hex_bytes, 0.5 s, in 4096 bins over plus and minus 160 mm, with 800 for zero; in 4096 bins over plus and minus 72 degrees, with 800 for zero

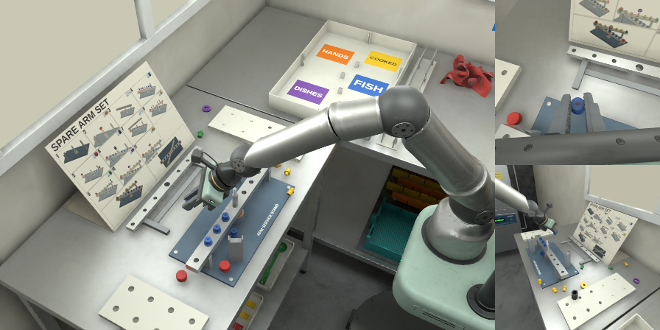R -148 961 767, -67 74 5, 8 1 100, 16. Camera 1089, 0 73 68, 100 0 0

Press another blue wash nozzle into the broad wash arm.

563BA739D6DE827922FFF
